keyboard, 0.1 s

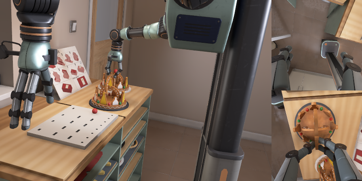R -94 393 1563, -4 100 0, -95 -3 31, 2, tips 0 -10 145, 12 9 146, -12 9 147. L -193 230 558, 0 100 0, 9 0 100, 126, tips 0 75 145, 12 -74 147, -12 -74 147. Base. Camera 573, 3 29 96, 100 -10 0

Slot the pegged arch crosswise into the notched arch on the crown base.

R> d1 f9 x2
